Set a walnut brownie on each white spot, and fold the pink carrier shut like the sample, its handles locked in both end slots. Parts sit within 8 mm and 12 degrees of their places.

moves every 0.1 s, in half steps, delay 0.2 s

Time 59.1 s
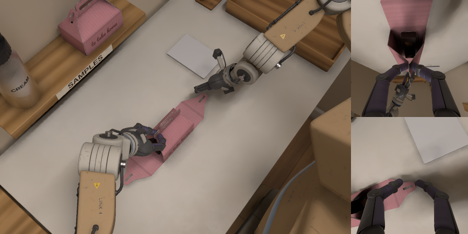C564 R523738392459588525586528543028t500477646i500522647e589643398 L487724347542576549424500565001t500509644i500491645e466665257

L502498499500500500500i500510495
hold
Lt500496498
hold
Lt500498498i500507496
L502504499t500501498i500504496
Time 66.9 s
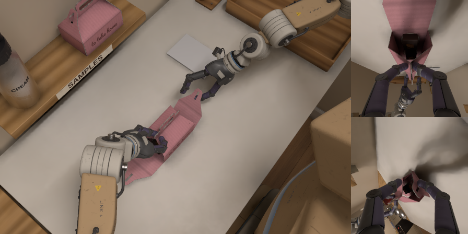C564 R511728382431569478572569490033t500475646i500525647e611660414 L488726347542576549424500565006t500513645i500490645e465666256

R470486468488508495500
R485492482493504498500
R496494493497502500500
R502496499
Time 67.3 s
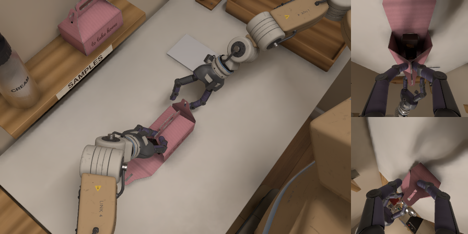C564 R504726374433570474574563477033t500475646i500525647e602659410 L488726347542576549424500565006t500513645i500490645e465666256

hold
hold
R499498496 L503500497
R495496491
R493496488 L502500499
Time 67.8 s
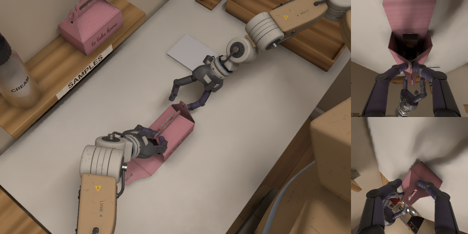C564 R504726374433570474574562476033t500475646i500525647e601659410 L488726347542576549424500565006t500513645i500490645e465666256

R493496488
R493496488
R494496490
R497496490
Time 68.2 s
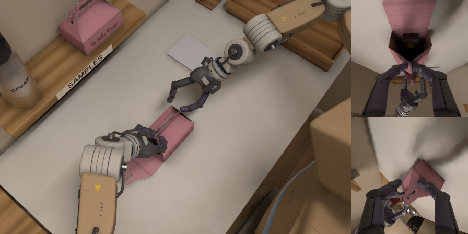C564 R502726372433570475574562476033t500475646i500525647e599659409 L488726347542576549424500565006t500512645i500490645e465666256

hold
Ri500499500
hold
L502498499
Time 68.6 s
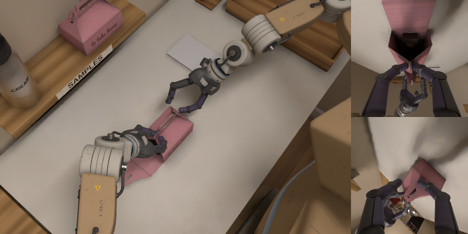C564 R501725371433570475574562476033t500475646i500525647e598659409 L488726347542576549424500565005t500512645i500491645e465666256

R499498496
hold
hold
L502498499
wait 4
R504498499 L504500499t500500499i500501500
R507498502 L504502499t500507501i500493501
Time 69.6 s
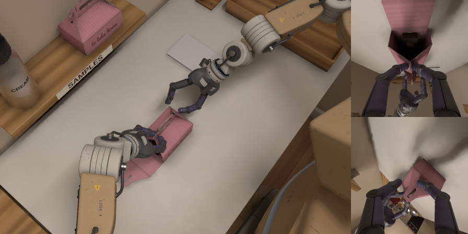C564 R501725371433570475574562476032t500475646i500524646e597659409 L488726346542576549424500565004t500511645i500491645e465666256

L504502499t500513501i500485502
L503500497t500513501i500483502
L493486488
L481474477t500504500
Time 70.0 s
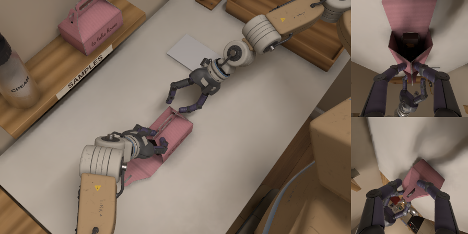C564 R501725372433570474574562476032t500475646i500524647e598659409 L488726346542576549424500565021t500520646i500483646e465666256

L473470471
L470472468500504506500
L469486466498518525500
L473502468496532545500
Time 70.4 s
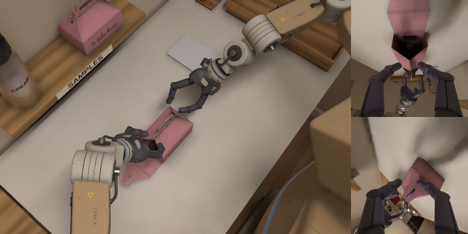C564 R501725372433570474574562476032t500475646i500524647e598659409 L483721342541577549424499565035t500526646i500474646e465664253

L474512469495540554500
L473516468497542555500
L472518466497540555500
L472518466497540555500
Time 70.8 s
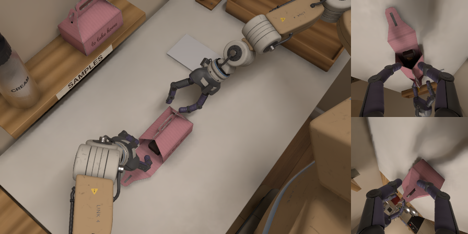C564 R502725372433570474574562476032t500475646i500524647e598659409 L476723335525589539445480581036t500526646i500474646e466656252

L475518467495540554500
L475518467497540555500
L476522468497540552500
L477528470497538552500
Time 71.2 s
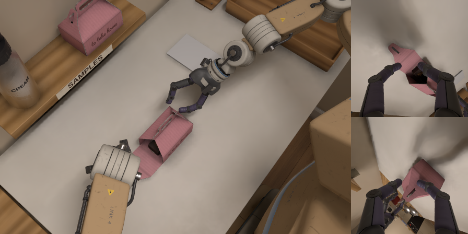C564 R501725372433570474574562476032t500475646i500524647e598659409 L469728327498594533484467593036t500526646i500474646e467651251

L484538474497534547500
L492542481498528538500e498514510
L497526490498516523500
L502508496
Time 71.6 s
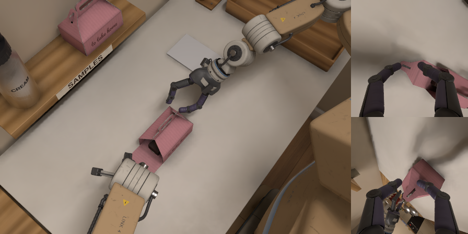C564 R501725372433570474574562476032t500475646i500524647e598659409 L464735321474590535522470593036t500526646i500474646e466651250

hold
hold
R499496498 L500510500
R497496497 L501522502501500502500
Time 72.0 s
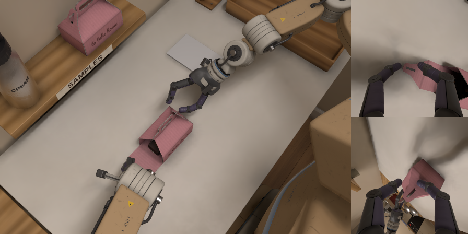C564 R501725372433570474574562476032t500475646i500524647e598659409 L463738321469588536528473592036t500526646i500474646e466652251

R497498497 L503520503
L507510505503500497500
Ri500501500 L507502505511500491500
L503496500517500486500
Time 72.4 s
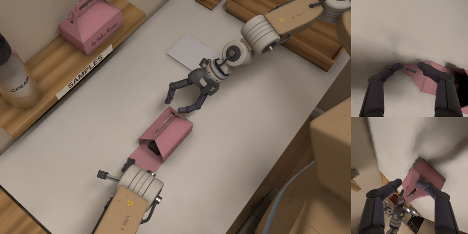C564 R501725371433570474574562476032t500475646i500524646e598659409 L463742321469588536528472592036t500526646i500474646e466655252

L499494496523500481500
L499494496528500477500
L498492494531500474500
L498492494531502474500
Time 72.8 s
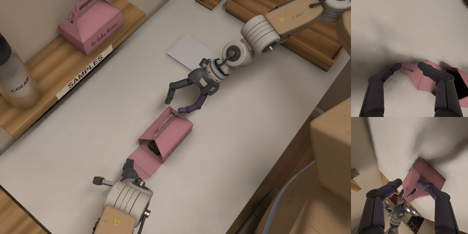C564 R501725371433570474574562476033t500475646i500525647e597659409 L464742322479585548524457587036t500526646i500474646e464659243

L498492494529502476500
L498492494529500476500
L498492494529500476500
L499490496526500481500i500502500
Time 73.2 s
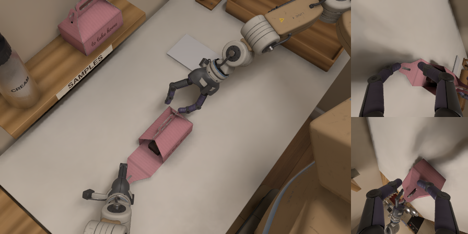C564 R501725371433570475574562476033t500475646i500525646e598659409 L463740321495575566514435575037t500526646i500473647e464667225

L503486500517500489500
L505480506
L508474509
Ri500500501 L510472512499500498500
